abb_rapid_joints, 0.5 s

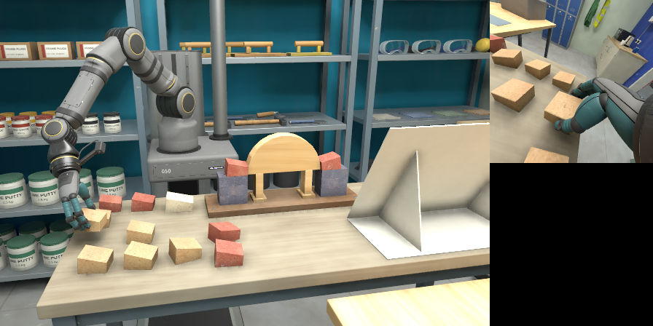R joints 42 39 3 97 65 37 -75, 509 -207 54, 6 38 -92, 99 -15 0, 44, tips 13 10 105, 18 66 105, 3 67 106. Torso joints 582. Base. Camera 1329 -2 423, -94 17 -30, 18 98 -1
MoveAbsJ [42.1,39.4,3.0,97.1,64.5,37.5,-75.0], vmax, fine, tool0;
g_MoveTo 44.1;
Set_thumb [12.6,9.9,104.7];
Set_index [17.9,66.5,105.4];
Set_middle [3.0,66.8,105.6];
Set_torso [582.4];
Set_base [0.0,0.0,0.0];

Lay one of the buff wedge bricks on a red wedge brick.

MoveAbsJ [41.4,37.3,2.2,97.2,62.9,38.7,-72.4], vmax, fine, tool0;
g_MoveTo 29.5;
Set_thumb [14.5,37.8,98.4];
Set_index [17.4,48.9,102.2];
Set_middle [3.3,55.3,103.0];
Set_base [0.0,-0.2,0.0];
